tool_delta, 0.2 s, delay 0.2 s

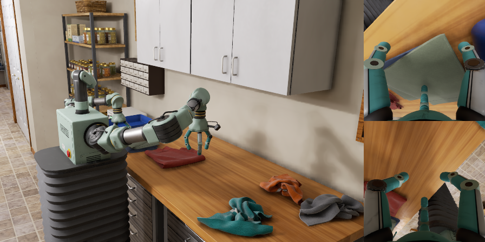R 79 555 1471, 0 100 0, -84 0 -55, 74, tips 0 -45 146, 39 22 146, -39 22 147. L -403 720 2147, 9 99 -13, -54 15 83, 142, tips 0 82 147, 71 -41 146, -71 -41 146. Base. Camera 765, 0 28 96, 100 -1 0

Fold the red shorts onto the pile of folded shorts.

R500500500500500500501t500500500i500500500m500500500 L489503501500500500500t500501500i500500500m500500500 B500500500
